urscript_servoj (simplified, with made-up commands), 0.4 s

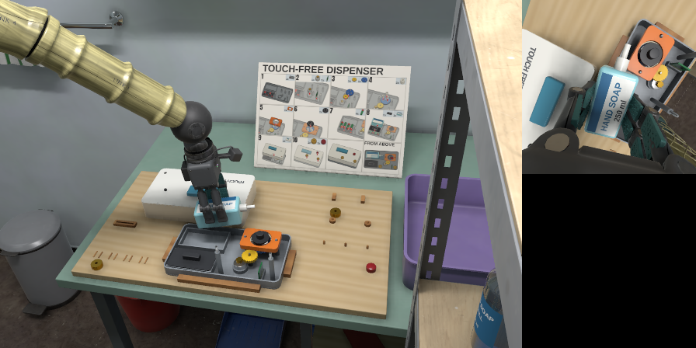R joints 135 -7 -40 112 45 -39 25, 630 -519 120, 1 -10 -100, -100 -2 -1, 53. Torso joints 597. Base. Camera -252 -736 866, 80 10 -59, 6 -99 -8
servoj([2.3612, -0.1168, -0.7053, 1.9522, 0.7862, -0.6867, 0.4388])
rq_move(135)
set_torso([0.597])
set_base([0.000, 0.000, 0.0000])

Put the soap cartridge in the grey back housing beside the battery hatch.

servoj([2.3300, -0.2090, -0.6919, 2.0197, 0.8783, -0.6850, 0.6079])
rq_move(161)
set_base([0.000, 0.000, 0.0003])
